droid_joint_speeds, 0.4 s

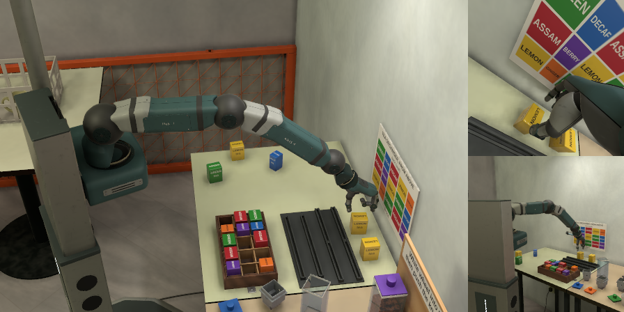R joints 24 80 48 15 3, 757 -298 98, 1 3 -100, 89 -45 0, 39, tips 15 10 124, 15 83 125, 6 44 74. Torso joints 747. Base. Camera -216 -1348 1356, 36 71 -60, 89 -46 -2

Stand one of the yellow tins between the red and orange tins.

[0.00, 0.07, -0.09, 0.03, -0.02, 0.60, 0.000, 0.000, 0.000, 0.000, 0.000, 0.000, 0.000, 0.000, 0.000, 0.000, 0.000, 0.000, 0.000]
